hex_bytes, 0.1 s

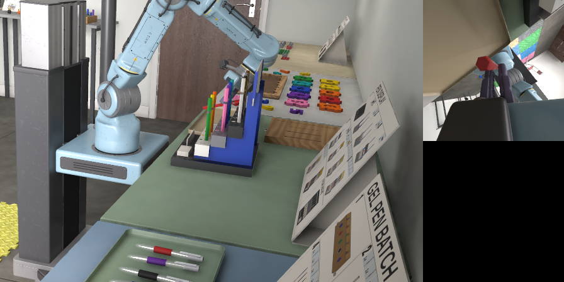R 79 390 1580, -54 84 -11, -40 -37 -84, 8. Base. Camera 494, 3 31 95, 100 -9 0

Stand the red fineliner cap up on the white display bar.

83F8D17EA7DE91D939FEB800800800
